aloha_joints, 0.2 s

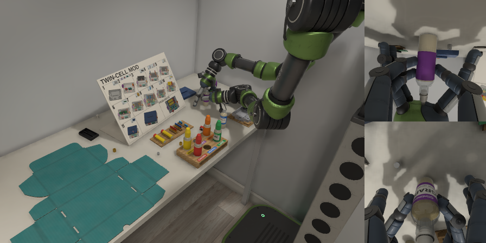R joints -6 21 71 39 -80 104, 605 -95 852, 1 0 -100, -18 -98 -1, 126, tips 0 -75 145, 12 73 147, -12 74 147. L joints -46 11 68 -74 -66 -13, 598 -93 878, 84 -32 -43, 35 94 0, 25, tips 0 22 146, 12 -20 146, -12 -20 146. Torso joints 698. Base. Camera -121 891 1545, 55 -61 -57, -73 -69 3
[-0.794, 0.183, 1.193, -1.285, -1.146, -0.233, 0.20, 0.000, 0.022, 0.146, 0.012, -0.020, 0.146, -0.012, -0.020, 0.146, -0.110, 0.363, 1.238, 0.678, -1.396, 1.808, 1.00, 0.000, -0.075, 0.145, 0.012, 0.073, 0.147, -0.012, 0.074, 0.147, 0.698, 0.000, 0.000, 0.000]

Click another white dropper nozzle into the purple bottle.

[-0.793, 0.183, 1.195, -1.283, -1.145, -0.236, 0.07, 0.000, 0.007, 0.141, 0.012, -0.005, 0.141, -0.012, -0.008, 0.142, -0.109, 0.365, 1.193, 0.681, -1.374, 1.788, 1.00, 0.000, -0.075, 0.145, 0.012, 0.074, 0.146, -0.012, 0.074, 0.147, 0.697, 0.000, 0.000, 0.000]
